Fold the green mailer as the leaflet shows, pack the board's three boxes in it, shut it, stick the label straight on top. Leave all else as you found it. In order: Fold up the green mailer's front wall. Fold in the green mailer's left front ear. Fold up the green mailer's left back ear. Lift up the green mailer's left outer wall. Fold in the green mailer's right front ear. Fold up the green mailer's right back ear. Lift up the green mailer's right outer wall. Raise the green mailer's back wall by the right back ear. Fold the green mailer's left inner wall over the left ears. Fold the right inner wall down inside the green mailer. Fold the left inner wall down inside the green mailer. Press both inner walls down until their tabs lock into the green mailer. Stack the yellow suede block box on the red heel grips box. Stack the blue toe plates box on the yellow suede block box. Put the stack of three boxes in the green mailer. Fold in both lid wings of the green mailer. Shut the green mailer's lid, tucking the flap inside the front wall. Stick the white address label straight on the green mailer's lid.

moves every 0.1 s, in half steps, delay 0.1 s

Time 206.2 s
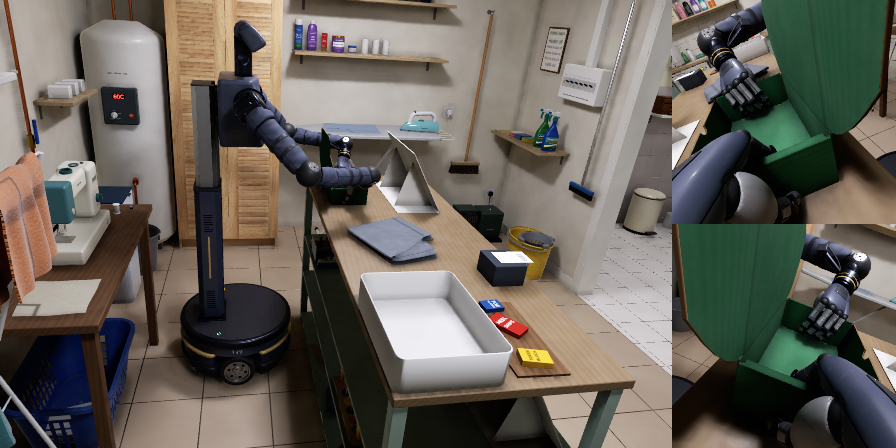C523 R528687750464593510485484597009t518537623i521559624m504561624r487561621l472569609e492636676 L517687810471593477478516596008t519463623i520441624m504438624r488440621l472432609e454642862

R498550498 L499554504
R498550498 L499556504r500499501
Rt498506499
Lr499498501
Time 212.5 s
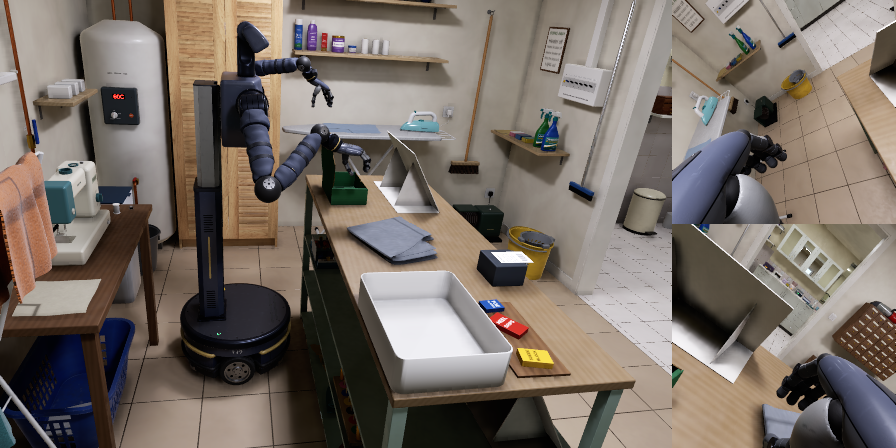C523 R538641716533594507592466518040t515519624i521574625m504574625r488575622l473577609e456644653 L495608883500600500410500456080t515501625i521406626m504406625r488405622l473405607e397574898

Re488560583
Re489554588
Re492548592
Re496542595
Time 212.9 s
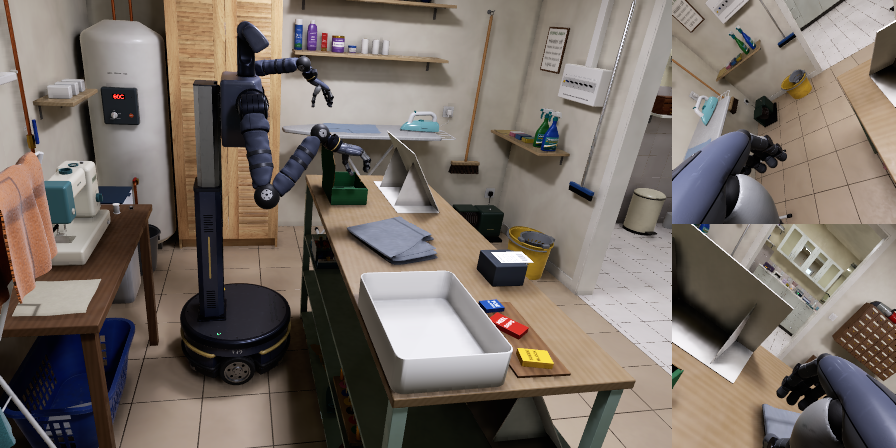C523 R538641716533594507592466518040t515519624i521574625m504574625r488575622l473577609e453658670 L495608883500600500410500456080t515501625i521406626m504406625r488405622l473405607e397574898

Re497534597
Re497526599
Re500516584
hold
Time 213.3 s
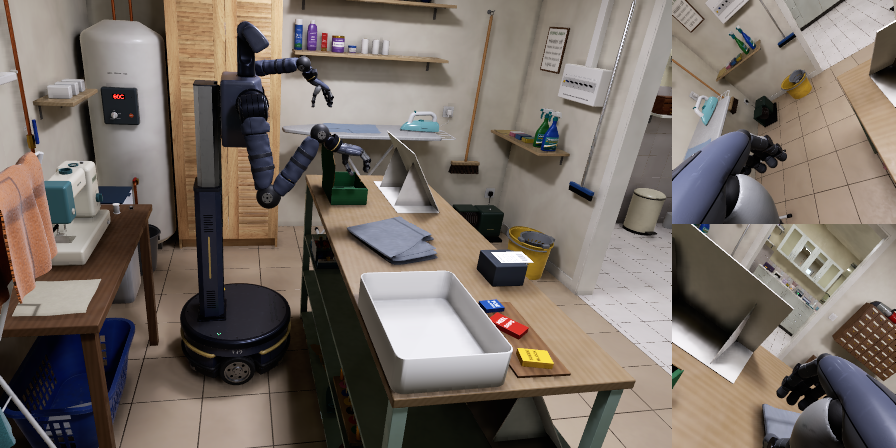C523 R538641716533594507592466518040t515519624i521574625m504574625r488575622l473577609e452665691 L495608883500600500410500456080t515501625i521406626m504406625r488405622l473405607e397574898

hold
hold
hold
B500500497
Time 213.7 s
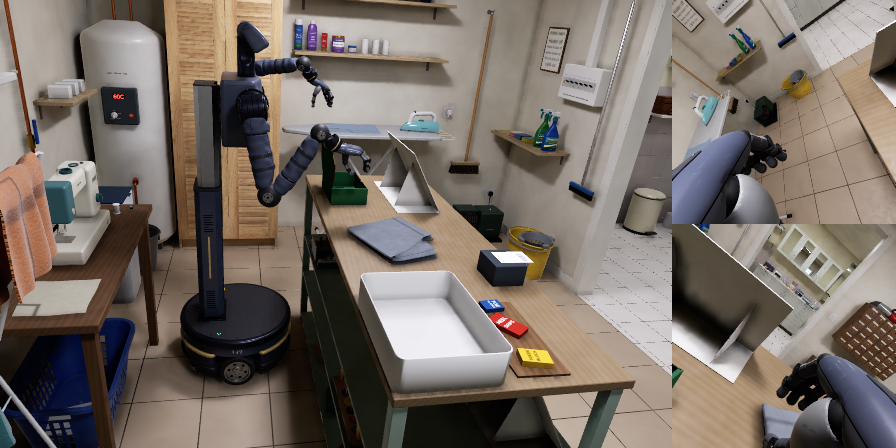C523 R538641716533594507592466518040t515519624i521574625m504574625r488575622l473577609e453666696 L495608883500600500410500456080t515501625i521406626m504406625r488405622l473405607e397574898

R500500502 B500500491
B500500483
B500500476
L503498496 B500500469
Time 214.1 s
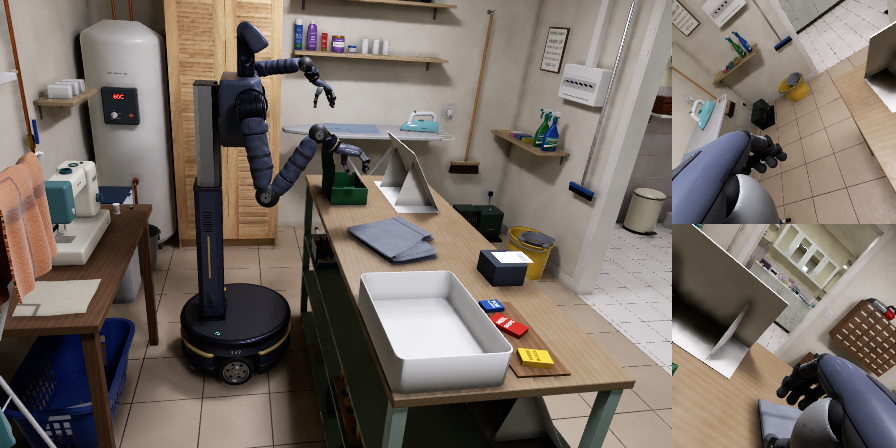C523 R536641712533594505593466515040t515519624i521574625m504574625r488575622l473577609e451666695 L499608880500600500409500459080t515501625i521406626m504406625r488405622l473405607e400574898

R498500498 B500500463
R498500498 B500500457
B500500451
B500500446
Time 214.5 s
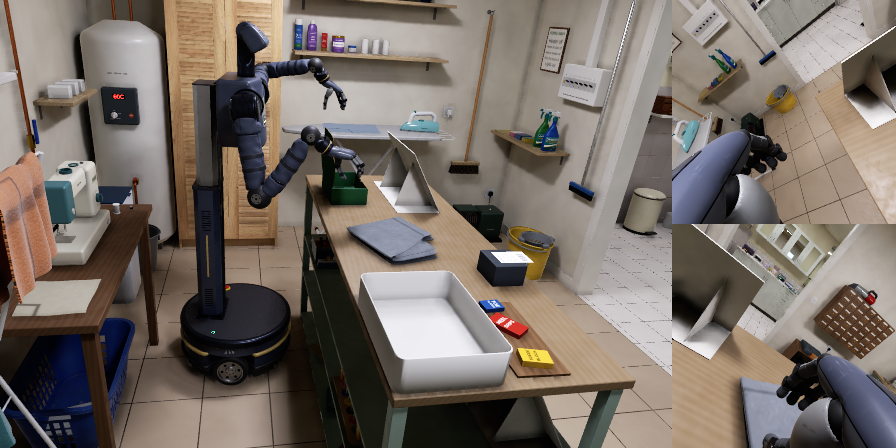C523 R529641696534594501594466504040t515519624i521574625m504574625r488575622l473577609e444666691 L513607868500600500405500470080t515501625i521406626m504406625r488405622l473405607e416574898

B500500441
R500500498 L502500498 B500500436
B500500431
R500500498 L500500498 B500500428
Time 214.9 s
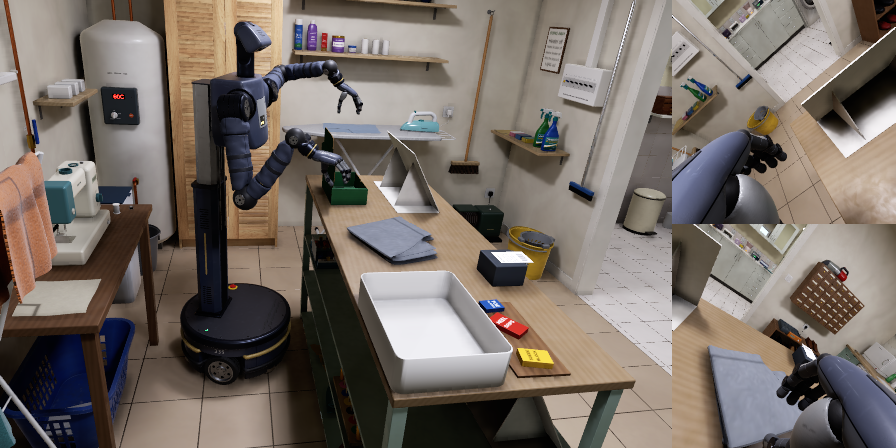C523 R516641675533594495593466487040t515519624i521574625m504574625r488575622l473577609e431666685 L531608847500600500401500488080t515501625i521406626m504406625r488405622l473405607e440575894

B500500425
B500500422
B500500419
B500500417
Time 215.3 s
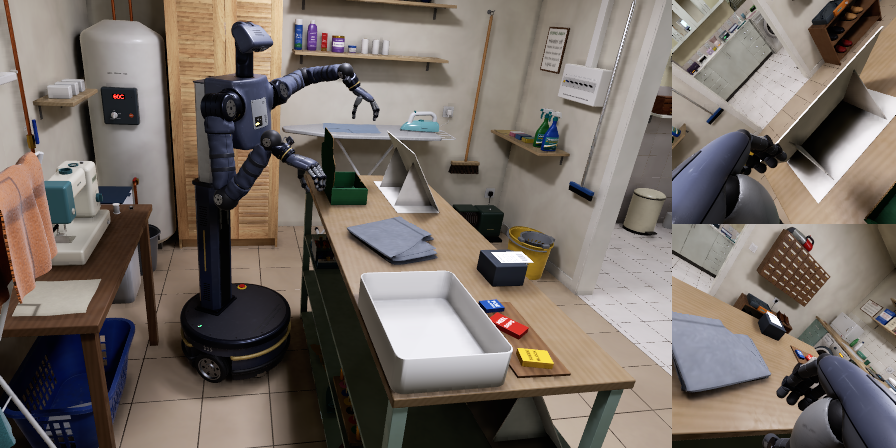C523 R494641652531594488588466466040t515519624i521574625m504574625r488575622l473577609e414666681 L548608816500600500401500511080t515501625i521406626m504406625r488405622l473405607e470575883

B500500416
B500500415
B500500415
B500500415
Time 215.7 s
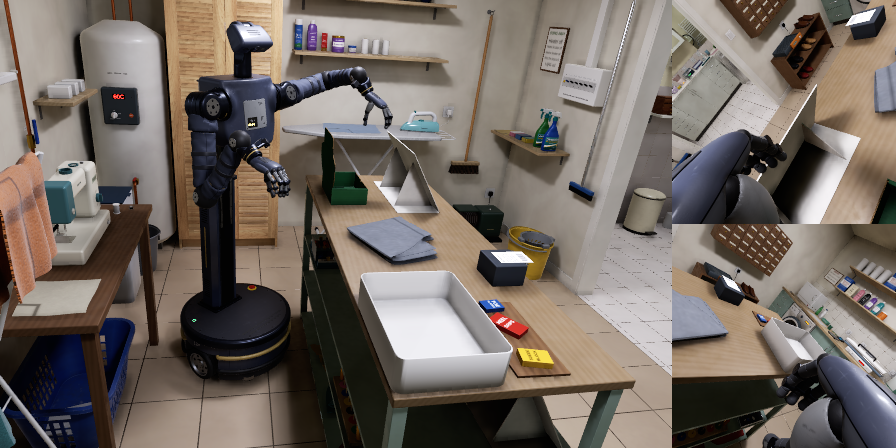C523 R464641633527594480576466445040t515519624i521574625m504574625r488575622l473577609e394666682 L558608779500600500407500536080t515501625i521406626m504406625r488405622l473405607e499575863

B500500416
B500500418
B500500421
R499500502 B500500423
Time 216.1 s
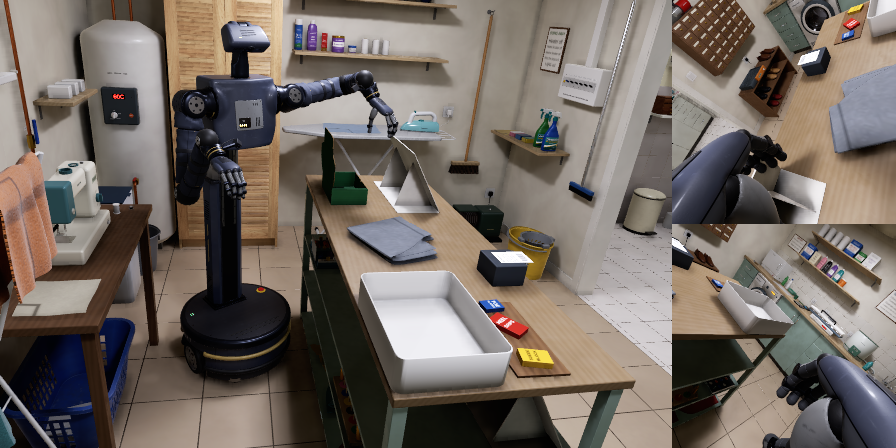C523 R431641623522594474560466428040t515519624i521574625m504574625r488575622l473577609e375666688 L558608740500600500418500558080t515501625i521406626m504406625r488405622l473405607e522575837

B500500426
B500500430
B500500434
B500500439
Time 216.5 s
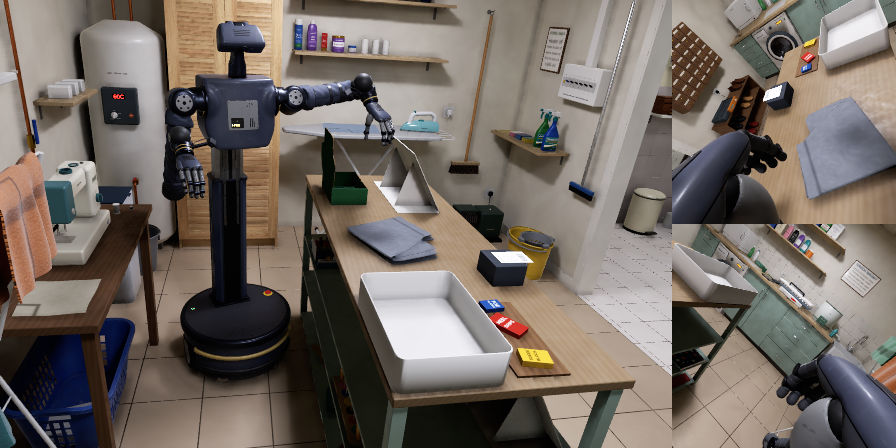C523 R400641621515594470543466416040t515519624i521574625m504574625r488575622l473577609e360666697 L550608708500600500433500574080t515501625i521406626m504406625r488405622l473405607e537575809

B500500444
B500500450
B500500455
R502500501 L501500503 B500500461
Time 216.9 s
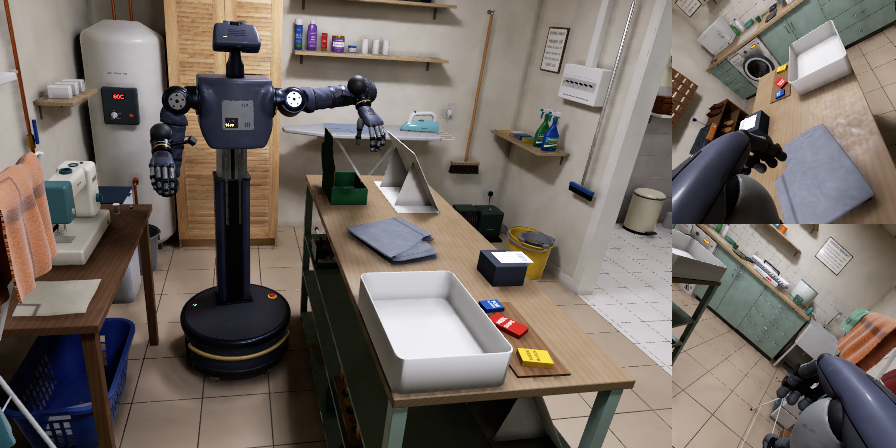C523 R378641624510594468528466410040t515519624i521574625m504574625r488575622l473577609e350666706 L540608685500600500446500584080t515501625i521406626m504406625r488405622l473405607e543575786

B500500467
B500500474
B500500481
R502498498 B500500488
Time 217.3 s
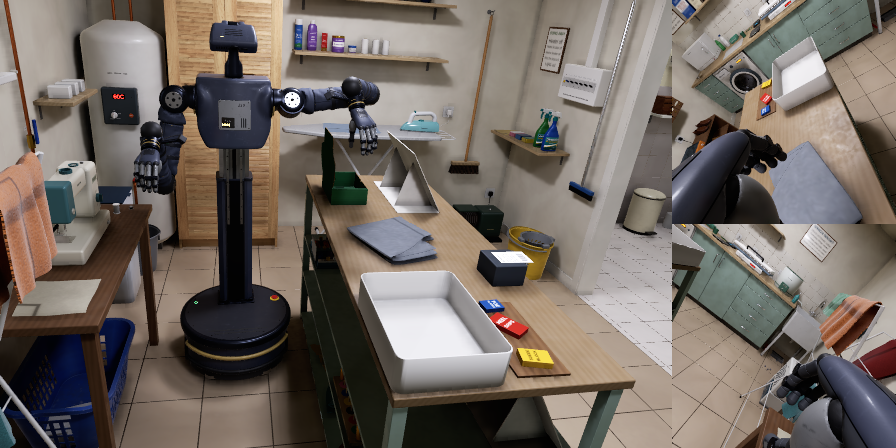C523 R366641627507594467520466408040t515519624i521574625m504574625r488575622l473577609e345666712 L532608673500600500454500589080t515501625i521406626m504406625r488405622l473405607e545575772

L502500502 B500500494
R502500500 B502500499
B506500501
B511500501
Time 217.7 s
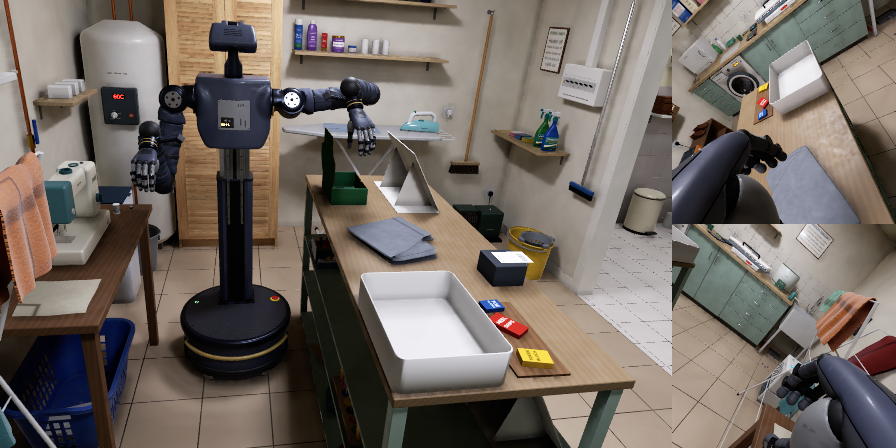C523 R364641628507594467518466408040t515519624i521574625m504574625r488575622l473577609e344666713 L531607671500600500456500590080t515501625i521406626m504406625r488405622l473405607e545574769

B517500500
B522500500
B527500500
B531500500
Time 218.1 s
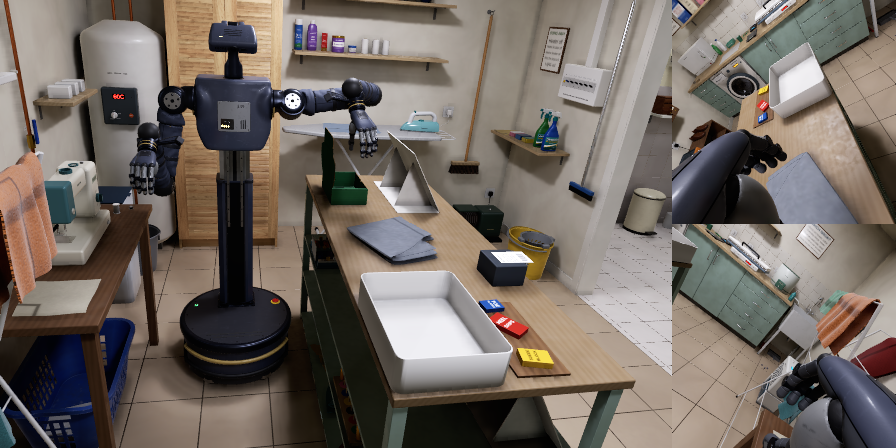C523 R366641620507594467518466408040t515519624i521574625m504574625r488575622l473577609e346666706 L533608663500600500456500590080t515501625i521406626m504406625r488405622l473405607e547574762

B536500500
B541500500
B545500500
B549500500
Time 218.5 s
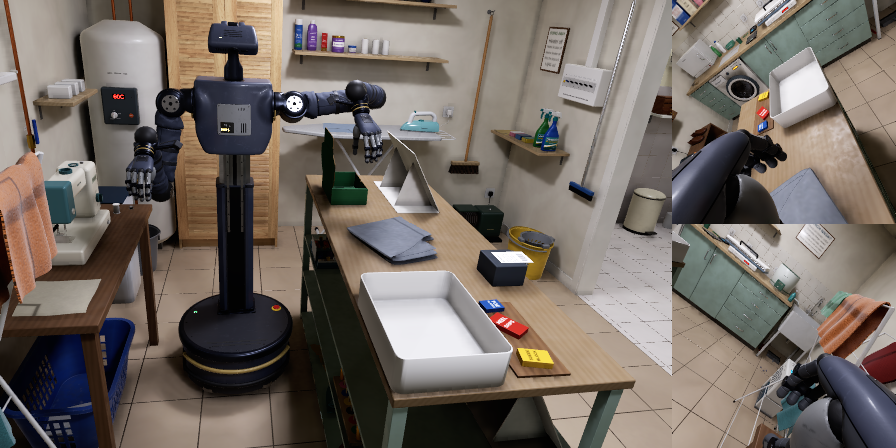C523 R369641604507594467518466408040t515519624i521574625m504574625r488575622l473577609e349666691 L536607647500600500456500590080t515501625i521406626m504406625r488405622l473405607e550574747

B553500500
B557500500
L500500498 B560500500
B563500500
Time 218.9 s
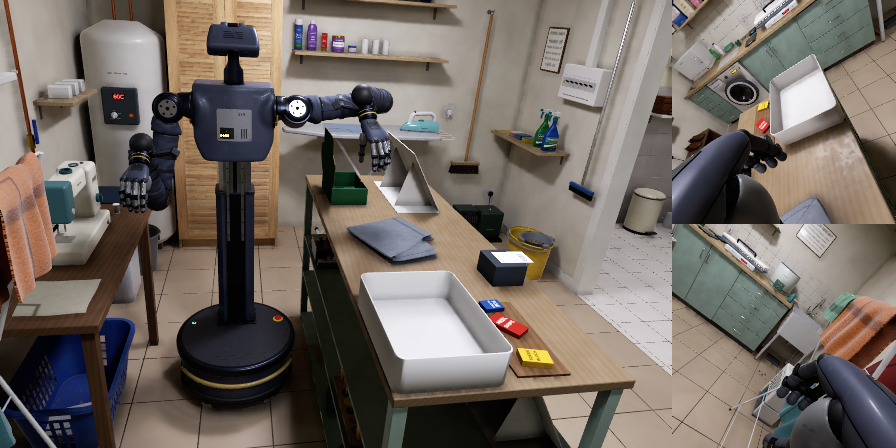C523 R373641581507594467518466408040t515519624i521574625m504574625r488575622l473577609e353666669 L541607624500600500456500590080t515501625i521406626m504406625r488405622l473405607e554574725

B566500500
B568500500
B570500500
B571500500
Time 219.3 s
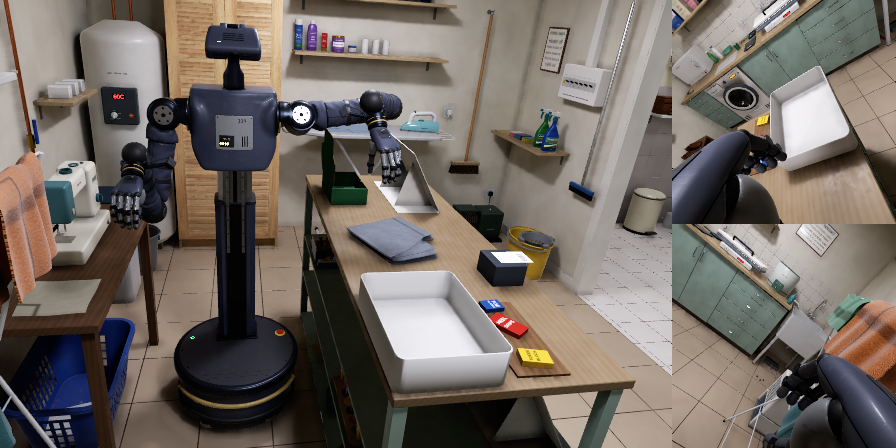C523 R379641552507594467518466408040t515519624i521574625m504574625r488575622l473577609e359666641 L546607595500600500456500590080t515501625i521406626m504406625r488405622l473405607e560574697

B573500500
B574500500
B575500499
B575500499
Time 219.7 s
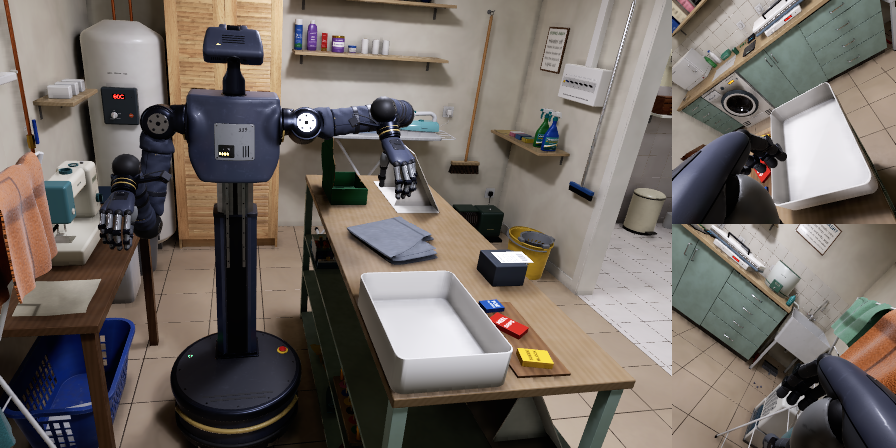C523 R385641521507594467518466408040t515519624i521574625m504574625r488575622l473577609e365666610 L553607564500600500456500590080t515501625i521406626m504406625r488405622l473405607e566574666

B575500500
B574500500
B573500500
B572500500
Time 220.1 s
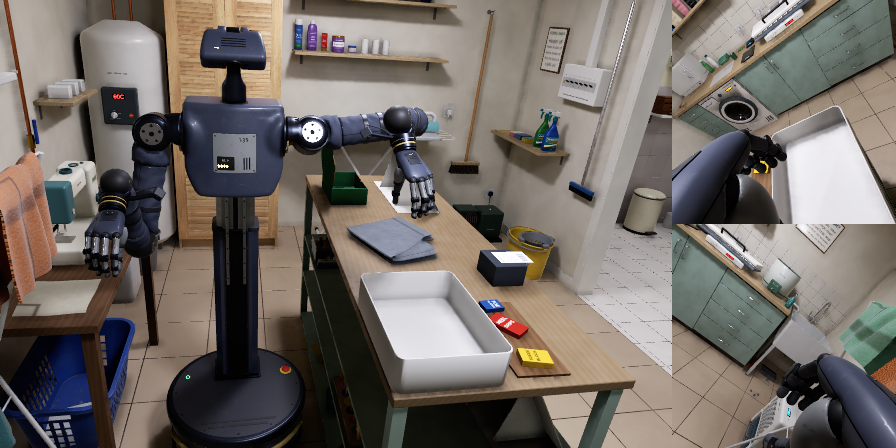C523 R391641489507594467518466408040t515519624i521574625m504574625r488575622l473577609e371666578 L559608532500600500456500590080t515501625i521406626m504406625r488405622l473405607e572574634

B571500500
B569500500
B567500500
B564500500
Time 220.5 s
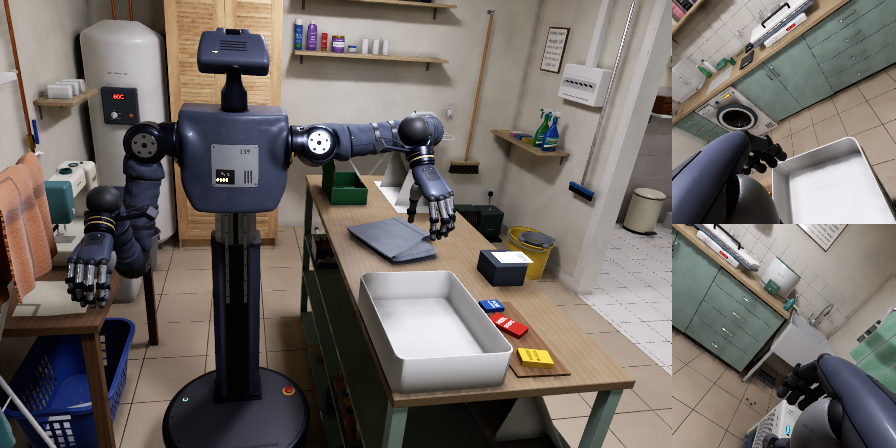C523 R397641459507594467518466408040t515519624i521574625m504574625r488575622l473577609e377666548 L565608502500600500456500590080t515501625i521406626m504406625r488405622l473405607e578574603

B561500499
B558500499
B554500500
B550500500
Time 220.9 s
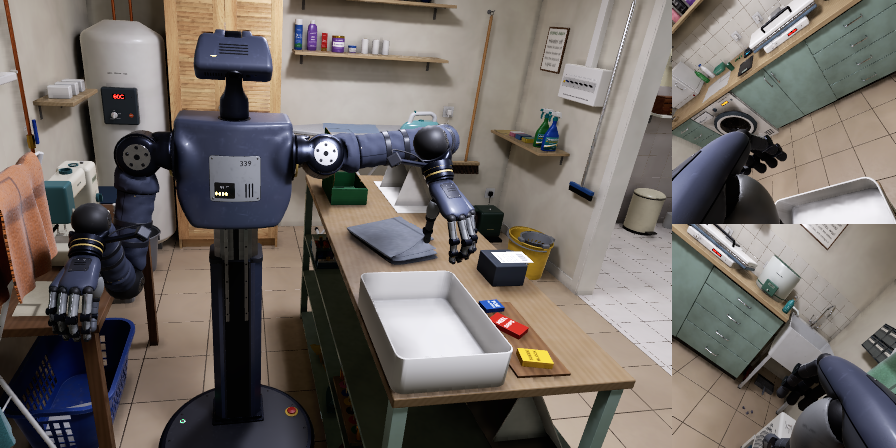C523 R402641433506594467518466408040t515519624i521574625m504574625r488575622l473577609e382666521 L570608476500600500456500590080t515501625i521406626m504406625r488405622l473405607e584574577

B547500500
B543500500
B538500500
B533500500
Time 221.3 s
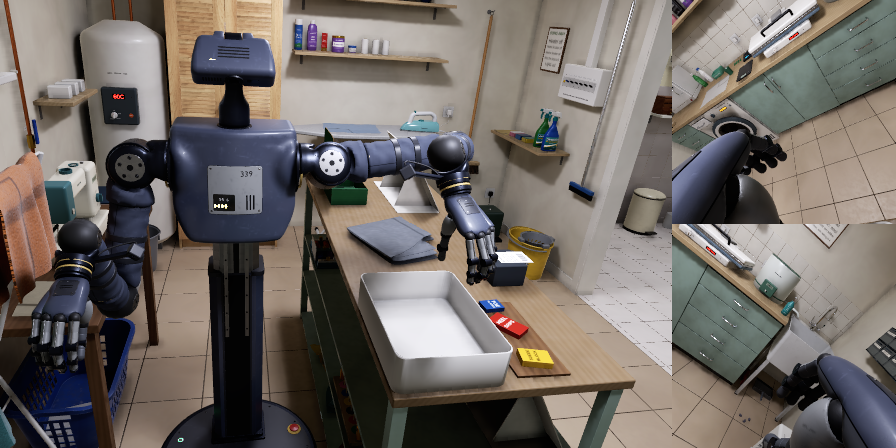C523 R406641414506594467518466408040t515519624i521574625m504574625r488575622l473577609e386666501 L574608456500600500456500590080t515501625i521406626m504406625r488405622l473405607e588574557

B528500500
B524500500
B519500500
B514500500
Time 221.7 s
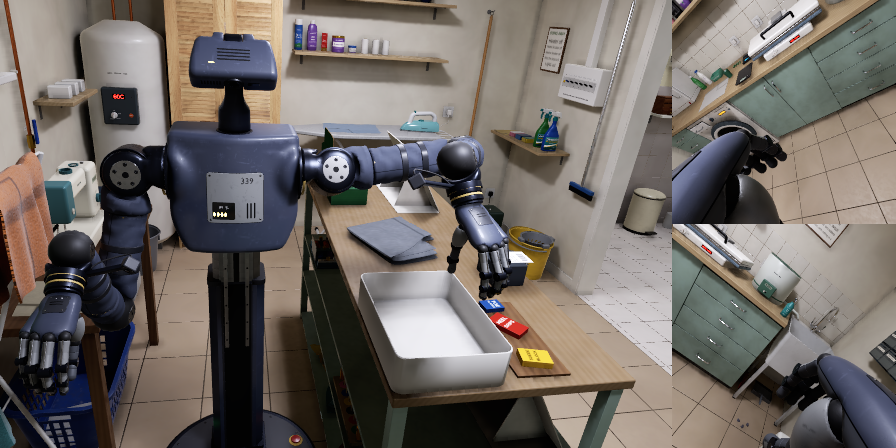C523 R408641402506594467518466408040t515519624i521574625m504574625r488575622l473577609e389666489 L576608445500600500456500590080t515501625i521406626m504406625r488405622l473405607e590574544

B508500500
hold
B500500506
B500500517
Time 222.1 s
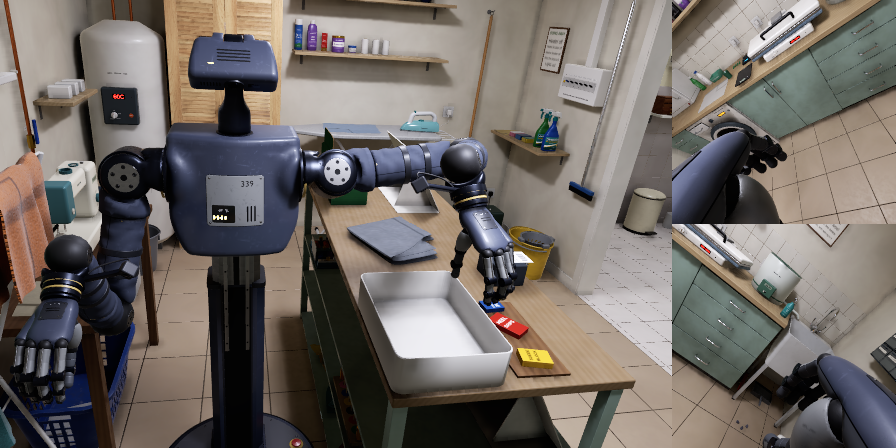C523 R409641399506594467518466408040t515519624i521574625m504574625r488575622l473577609e389666485 L576608442500600500456500590080t515501625i521406626m504406625r488405622l473405607e591574540

B500500530
L504502501 B500500542
R504500499 B500500552
B500500561
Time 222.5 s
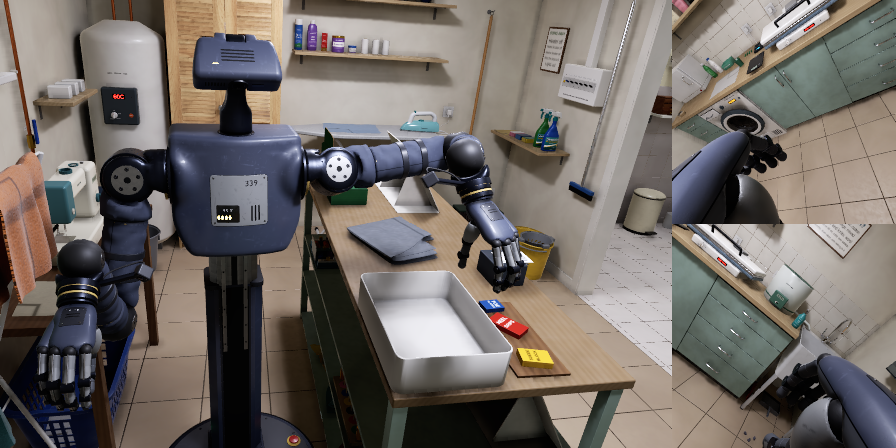C523 R422641396510594468527466410040t515519624i521574625m504574625r488575622l473577609e393666480 L585608455500600500447500585080t515501625i521406626m504406625r488405622l473405607e589574551

B500500568
R500498500500498500500 L499498502 B500500573
B500500576
R500500500 B500500577
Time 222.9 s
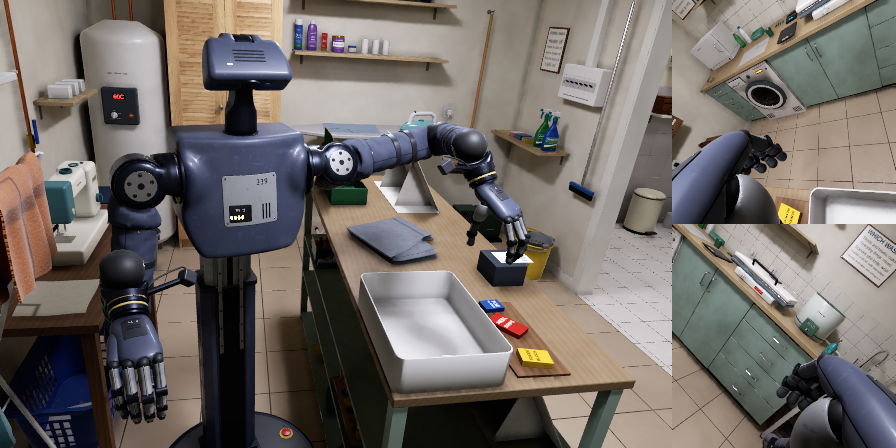C523 R451641393517594471546466418040t515519624i521574625m504574625r488575622l473577609e405666469 L597607485500600500431500572080t515501625i521406626m504406625r488405622l473405607e582573579

L499500502 B500500577
B500500574
B500500570
B500500563
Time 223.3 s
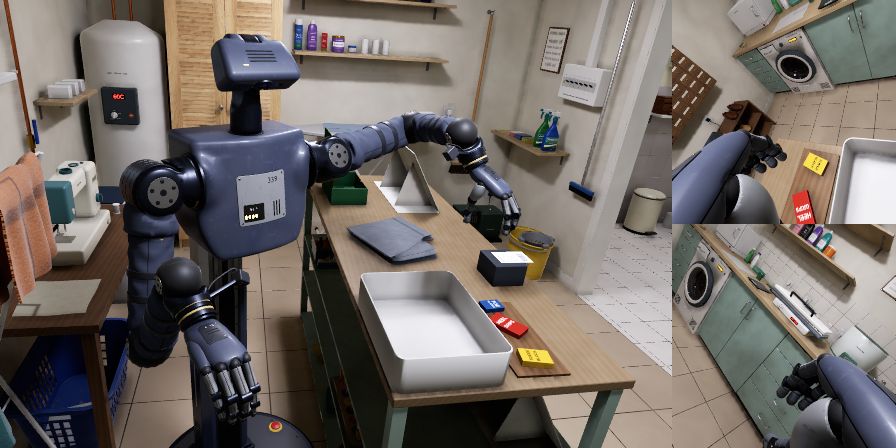C523 R482641396523594475564466431040t515519624i521574625m504574625r488575622l473577609e420666459 L604608519500600500416500554080t515501625i521406626m504406625r488405622l473405607e567573607

B500500555
L500500497 B500500545
B500500534
R499500498 B500500522
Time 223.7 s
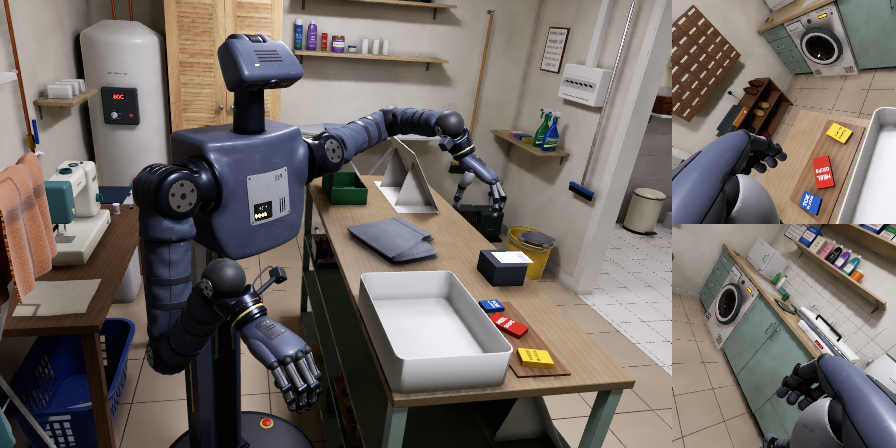C523 R503641403526594479574466441040t515519624i521574625m504574625r488575622l473577609e432666455 L604608543500600500409500541080t515501625i521406626m504406625r488405622l473405607e553573626

R498500497500502500500 L499498496 B500500510
R496500498
hold
hold
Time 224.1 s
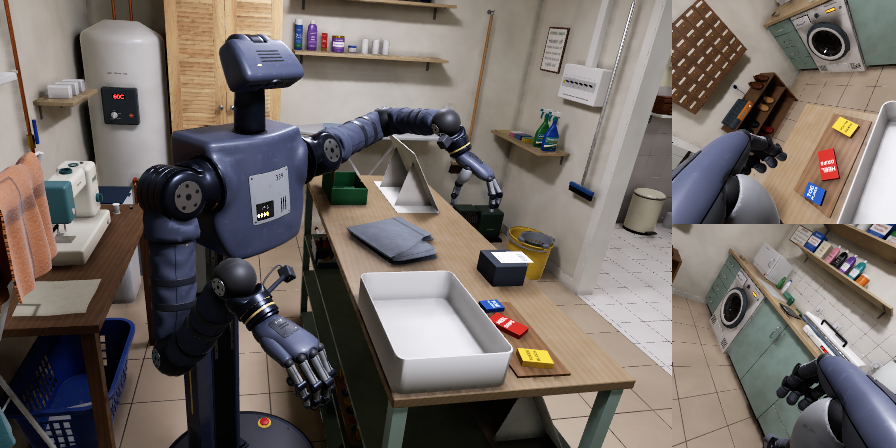C523 R506641404527594479575466443040t515519624i521574625m504574625r488575622l473577609e436666454 L603607547500600500408500538080t515501625i521406626m504406625r488405622l473405607e549574630

R500500500
hold
hold
hold
Le504512499
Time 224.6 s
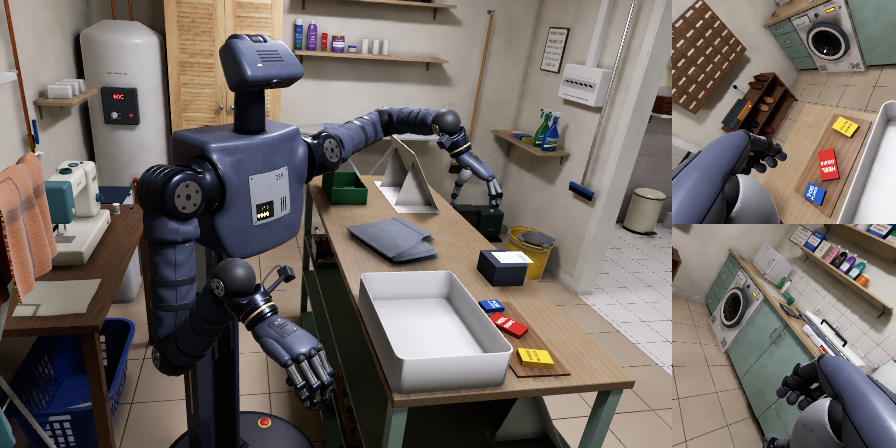C523 R506641404527594479575466443040t515519624i521574625m504574625r488575622l473577609e435666454 L603607547500600500408500538080t515501625i521406626m504406625r488405622l473405607e550574629

Le507524500
Le507526500
L503504498t500507500i500493500m500493500r500493500l500494497
L511514484497498500500t500511499i500491500m500488500r500489500l499491495
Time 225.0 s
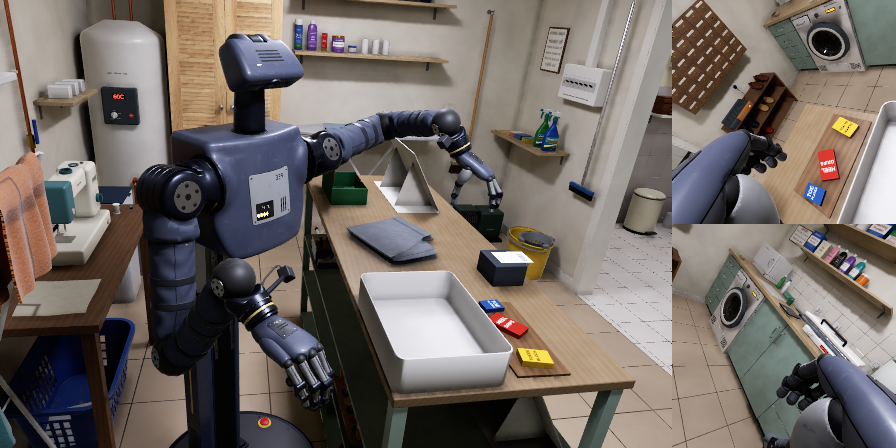C523 R506641404527594479575466443040t515519624i521574625m504574625r488575622l473577609e435666454 L603607547500600500408500538080t515501625i521406626m504406625r488405622l473405607e551578629

L522528470496494501500i500492499r500490500e548604461
L539546452493490500500l500497498
L553560434490490500500l500499500
L557568426490488500500
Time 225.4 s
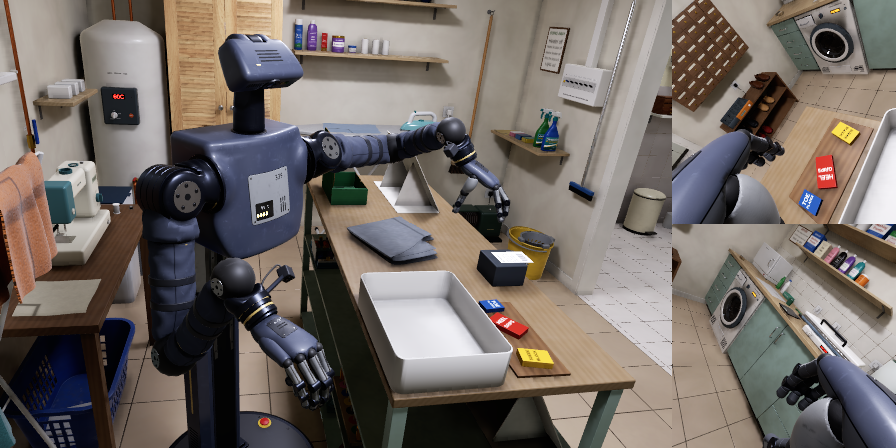C523 R506641404527594479575466443040t515519624i521574625m504574625r488575622l473577609e435666454 L608613541500600496406501534096t515511623i521396625m504394626r487394622l472396602e560596621

L557568423490486500500
L557568423487486500500
L558570425487486500500
L561572425487486500500
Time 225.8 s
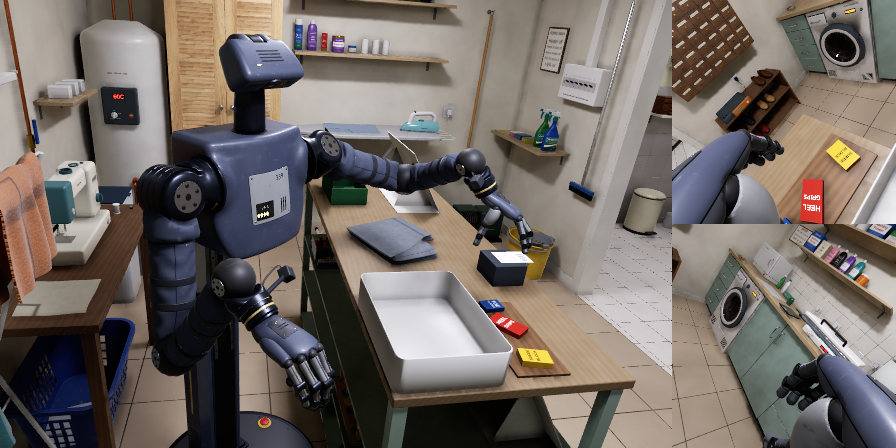C523 R506641404527594479575466443040t515519624i521574625m504574625r488575622l473577609e435666454 L621628524499599488403502525096t515512623i521395624m504394625r487393622l472396602e567614604

L561572425487486500500
L561572425489486499500
L558574428488486497500
L553580431488488497500
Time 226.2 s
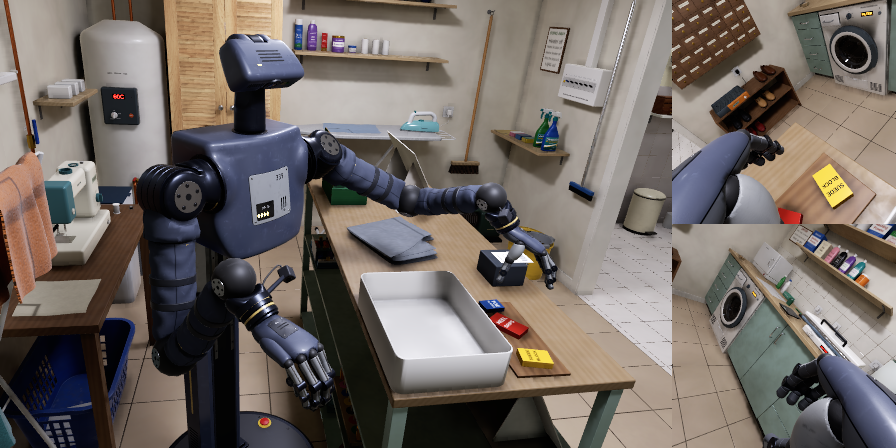C523 R506641404527594479575466443040t515519624i521574625m504574625r488575622l473577609e435666454 L634643507500598480401503515096t515512623i521395624m504394625r487393622l472396603e570624586

L546590445489490499500
L532598466493492498500
L516598485e485526481
L506578498499498498500
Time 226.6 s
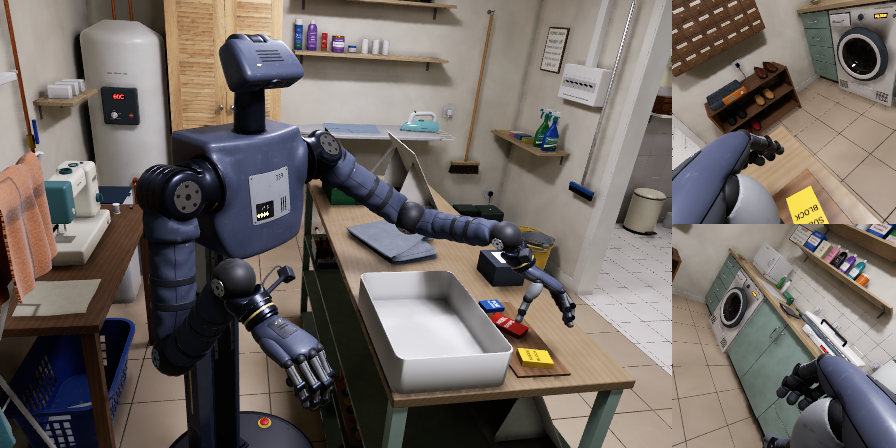C523 R506641404527594479575466443040t515519624i521574625m504574625r488575622l473577609e435666455 L643662494502596473400504508096t515512623i521395624m504394625r487393622l472396603e569632573

L501548504
L500522503
hold
hold
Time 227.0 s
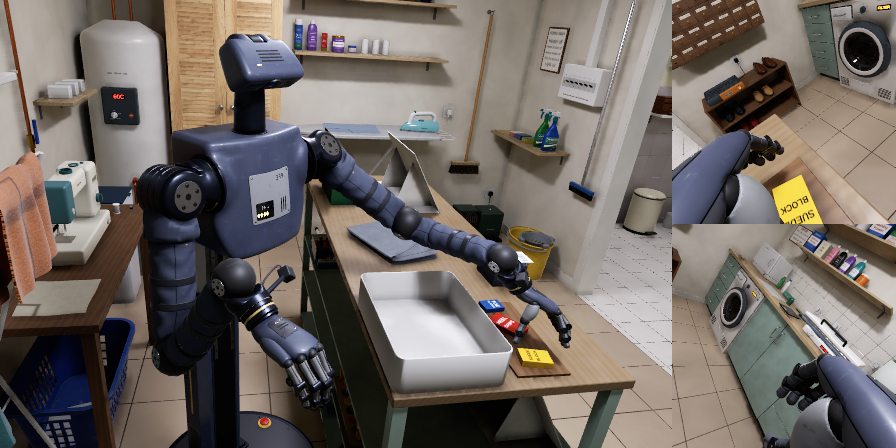C523 R506641404527594479575466443040t515519624i521574625m504574625r488575622l473577609e435666454 L644674494503596472400505507096t515512623i521395624m504394625r487393622l472396603e567635572

hold
hold
hold
L501498502
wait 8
L498522501500498500500t500492501i500505501m500503500r500503500l500502501
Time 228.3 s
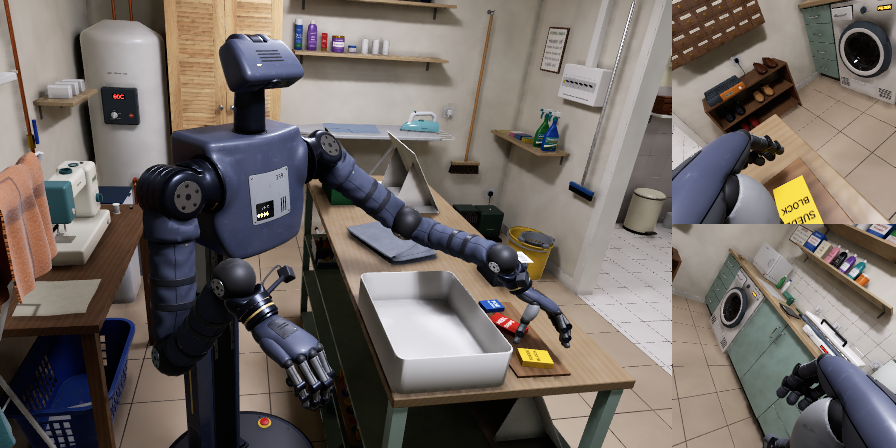C523 R506641404527594479575466443040t515519624i521574625m504574625r488575622l473577609e435666454 L644674494503596472400505507096t515512623i521395624m504394625r487393622l472396603e567635572

L498544501500496500500t500490501i500509501m500505500r500505500l500503502
L499552498500496500500
L500544500t500493500i500505500m500505500r500504500
L500532500t500493500i500505500m500505500r500504500l501503501
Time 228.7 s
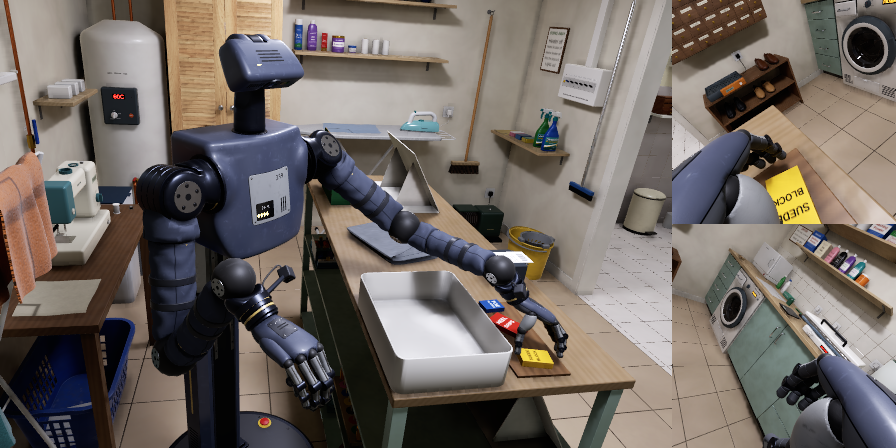C523 R506641404527594479575466443040t515519624i521574625m504574625r488575622l473577609e435666454 L644682494503596472400505505085t515502624i521404625m504399625r487398622l472399604e565637571

L500520500t500493500i500505500m500505500r500504500l501503502
Lt500492500i500505500m500505500r500504500l500501501
Lt500497500i500501500m500505500r500504500l500499500
L500502500m500505500r500504500l500502501
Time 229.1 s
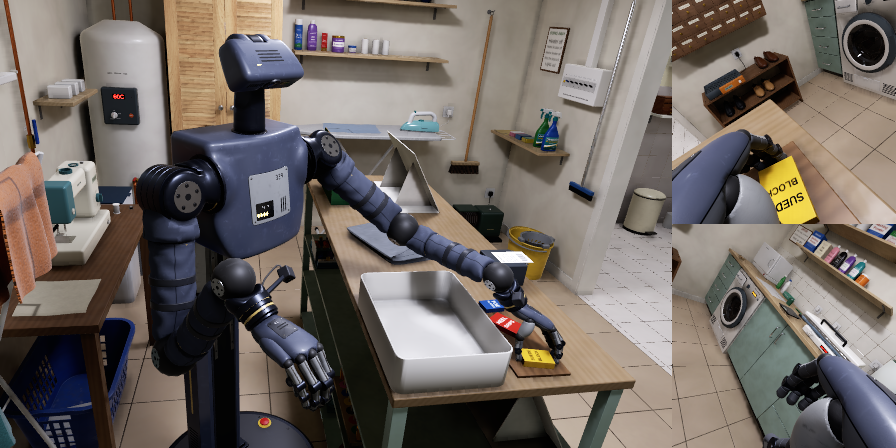C523 R506641404527594479575466443040t515519624i521574625m504574625r488575622l473577609e435666454 L644686494504596472400505505073t515495624i521408625m504405625r488404622l472401605e564638570

Lm500505500r500504500l500504502
Li500501500m499500500r500504500
Lt500493501i500503501r500507500l500508503
Lt500489501i500506501m500501500r500505500
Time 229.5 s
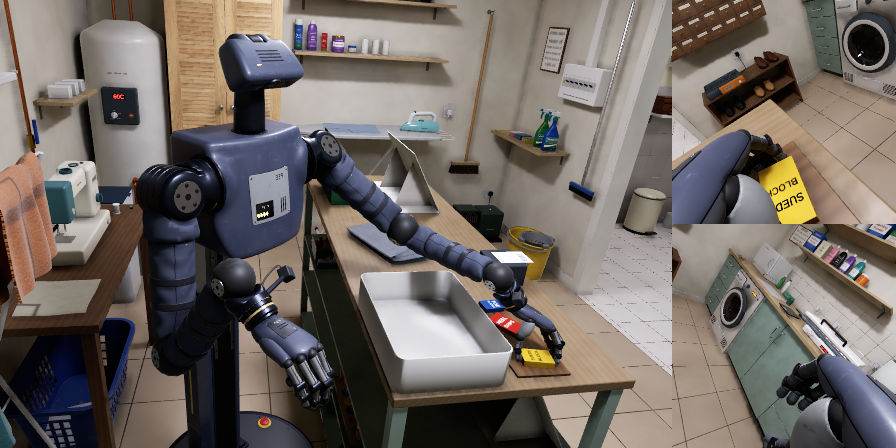C523 R506641404527594479575466443040t515519624i521574625m504574625r488575622l473577609e435666454 L644686494504596472400505505073t515496624i521408625m504408625r488408622l472405607e564638570

Lt500485500i500507501m500503500r500501500
L500500500
L500496500
L500488500t500487500i500507500
L500470500
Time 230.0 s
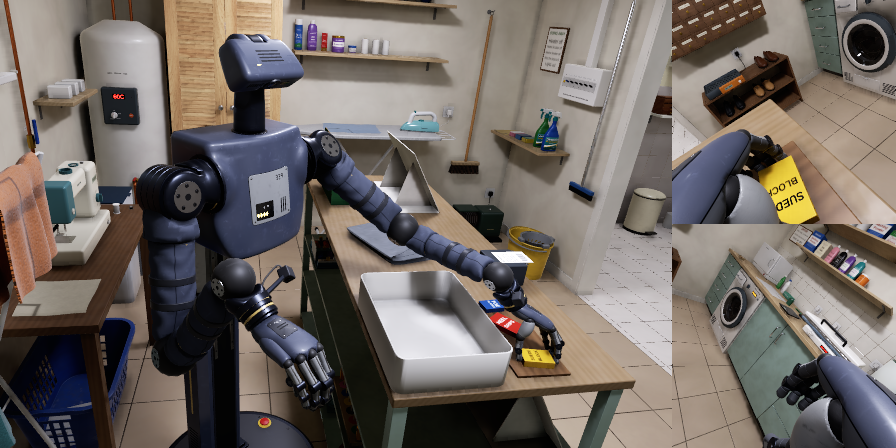C523 R506641404527594479575466443040t515519624i521574625m504574625r488575622l473577609e435666455 L644686494503596473400505505071t515494624i521408626m504408625r487408622l472411609e564638570

L501454504500502500500
L497442525500516500500
L492442552498530501500
L488464583498548501500
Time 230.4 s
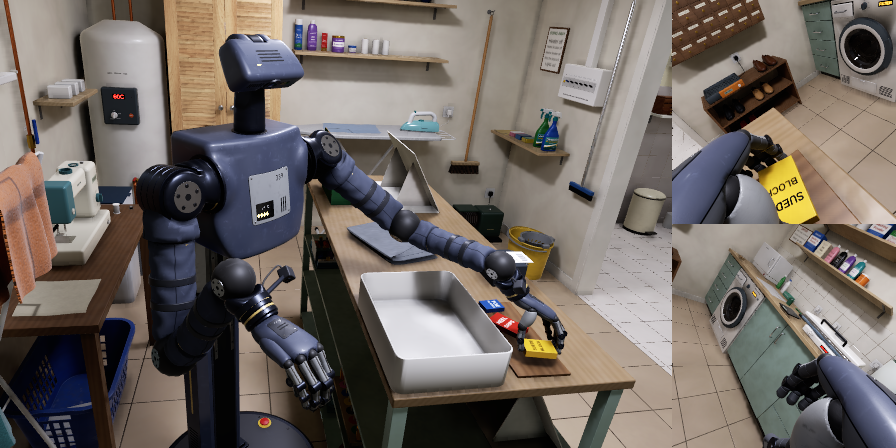C523 R506641404527594480575466443040t515519624i521574625m504574625r488575622l473577609e435666454 L644677496502596472401505509071t515494625i521408625m504408625r487408622l472411609e565636574

L485490602500560500500
L483500609500564500500
L485500602498562501500
L489498581498550501500
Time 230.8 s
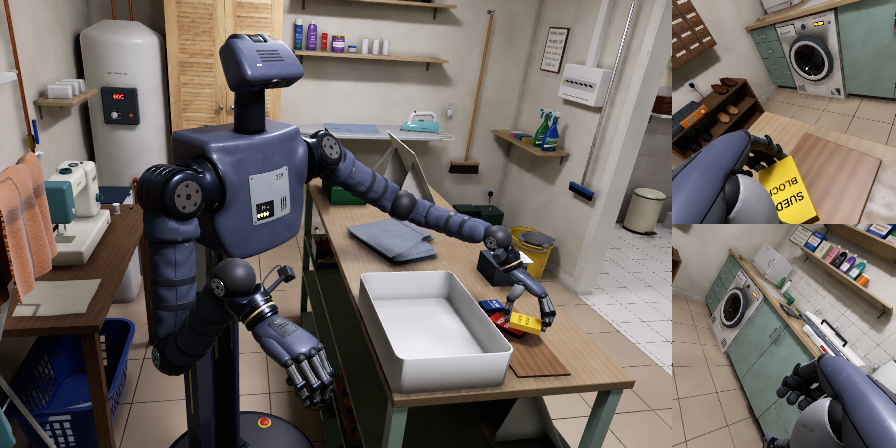C523 R506641404527594479575466443040t515519624i521574625m504574625r488575622l473577609e435666454 L640673516491596474412505548071t515494625i521408625m504408625r487408622l472411609e565628595

L493498556500534500500
L495500529500518500500
hold
hold
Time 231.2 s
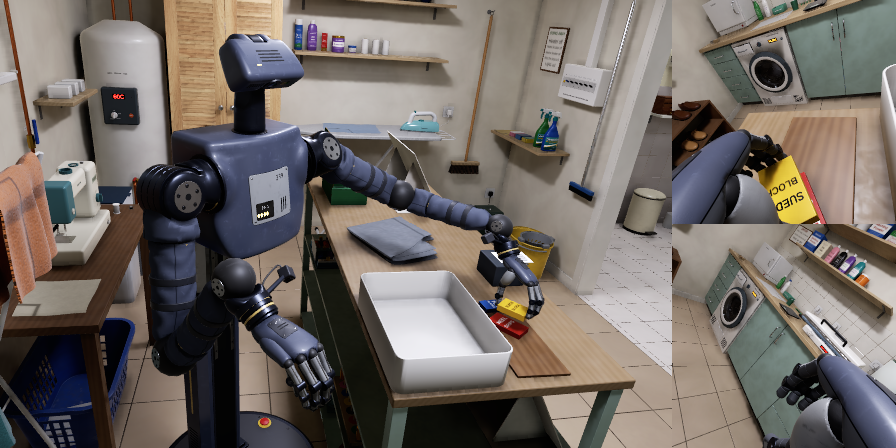C523 R506641404527594479575466443040t515519624i521574625m504574625r488575622l473577609e435666454 L638673529484596477428505570071t515494625i521408625m504408625r487408622l472411609e563624602

hold
hold
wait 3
L499512498t499488500
L499524498
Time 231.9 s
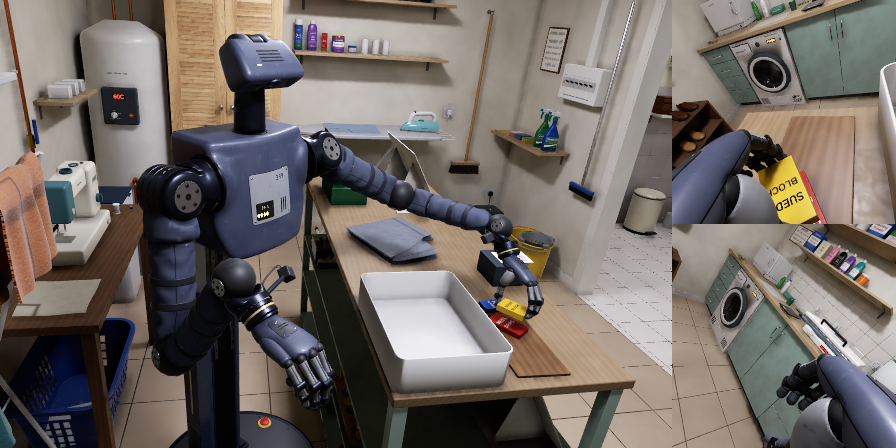C523 R506641404527594479575466443040t515519624i521574625m504574625r488575622l473577609e435666454 L638673529484596477428505570071t515494625i521408625m504408625r487408622l472411609e563624602

L497534500
L498536501
L498532501
L500520500
